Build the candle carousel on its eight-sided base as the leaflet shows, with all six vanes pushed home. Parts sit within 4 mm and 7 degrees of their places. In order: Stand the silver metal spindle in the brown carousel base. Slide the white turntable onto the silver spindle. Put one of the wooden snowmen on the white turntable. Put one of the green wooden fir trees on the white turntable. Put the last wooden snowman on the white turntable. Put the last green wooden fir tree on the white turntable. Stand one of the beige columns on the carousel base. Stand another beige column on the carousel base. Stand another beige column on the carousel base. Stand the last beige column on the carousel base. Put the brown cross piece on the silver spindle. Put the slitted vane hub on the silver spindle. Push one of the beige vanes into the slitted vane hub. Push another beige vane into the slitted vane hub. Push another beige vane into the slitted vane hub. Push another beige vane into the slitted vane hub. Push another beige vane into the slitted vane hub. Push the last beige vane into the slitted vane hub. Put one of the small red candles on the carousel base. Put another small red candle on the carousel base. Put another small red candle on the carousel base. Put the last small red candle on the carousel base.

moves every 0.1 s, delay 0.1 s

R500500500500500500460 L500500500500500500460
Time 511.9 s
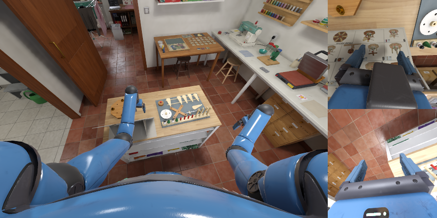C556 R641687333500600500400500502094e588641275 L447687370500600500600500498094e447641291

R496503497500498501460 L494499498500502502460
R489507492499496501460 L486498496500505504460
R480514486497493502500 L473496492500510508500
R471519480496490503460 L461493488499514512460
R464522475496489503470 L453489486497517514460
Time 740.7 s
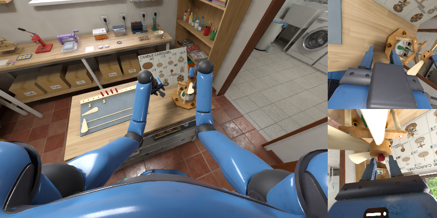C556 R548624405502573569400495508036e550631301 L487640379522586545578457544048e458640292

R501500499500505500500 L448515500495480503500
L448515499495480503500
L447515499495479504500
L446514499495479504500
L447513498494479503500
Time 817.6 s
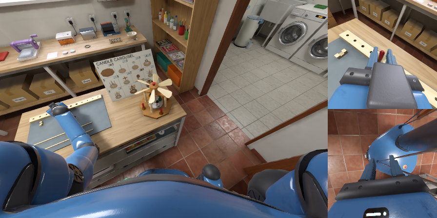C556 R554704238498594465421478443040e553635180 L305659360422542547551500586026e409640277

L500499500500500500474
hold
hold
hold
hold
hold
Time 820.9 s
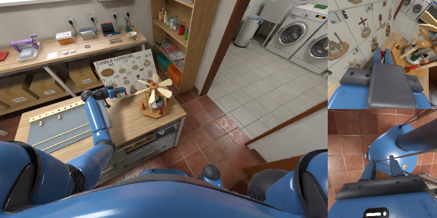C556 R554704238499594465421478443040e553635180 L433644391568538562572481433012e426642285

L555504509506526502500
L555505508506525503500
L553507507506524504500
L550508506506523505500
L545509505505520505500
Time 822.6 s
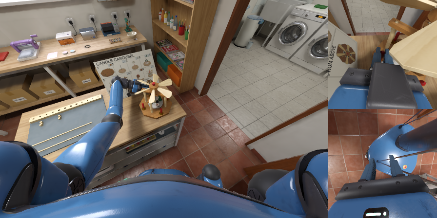C556 R554704238498594465421478443040e553635180 L474651397589542515517499401012e435624309

L500503500
L500504500
L500506500
L500508500
L500508500
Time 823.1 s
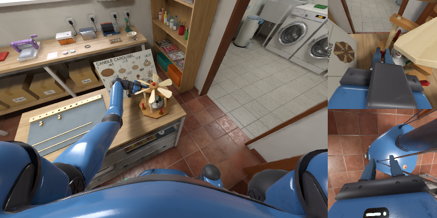C556 R554704238498594465421478443040e553635180 L474654397589542515517499401012e435624310

L500506499
L500503500
hold
hold
hold
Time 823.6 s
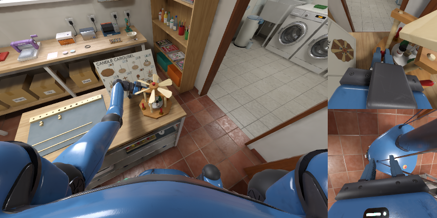C556 R554704239498594465421478443040e553635180 L474656397590542515517500401012e435623310

L500502500500500500514
hold
hold
hold
hold
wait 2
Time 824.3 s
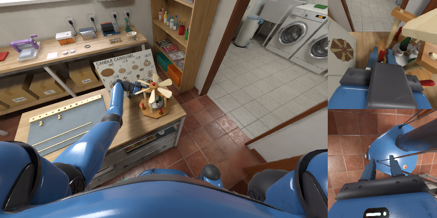C556 R554704238498594465421478443040e553635180 L474656397589542515517500401026e435623310

hold
hold
L490496498
L480491496
L473487495
L470485495
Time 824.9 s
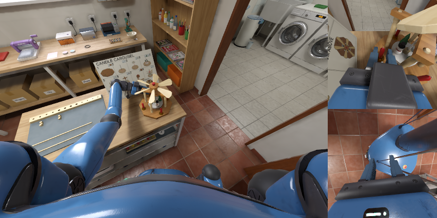C556 R554704238498594465421478443040e552635180 L466653396589542515517500402026e431624309

L475487496
L483492497
L490495499
L496497500
L499499499
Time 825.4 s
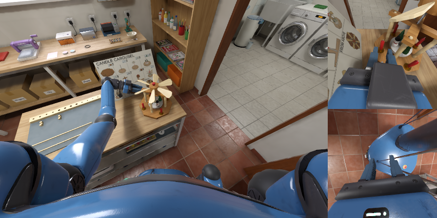C556 R554704238498594465421478443040e553635180 L458649394589542516517500401026e427623309

hold
hold
L500500500
hold
hold
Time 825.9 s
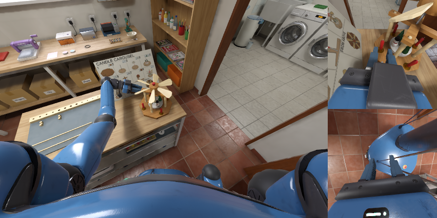C556 R554704238498594465421478443040e553635180 L458649394589542515517500401026e427623308

hold
hold
hold
hold
hold
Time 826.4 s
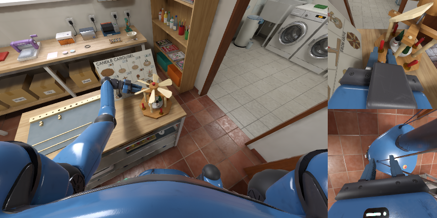C556 R554704238498594465421478443040e553635180 L458649394589542515517500401026e427623308

done
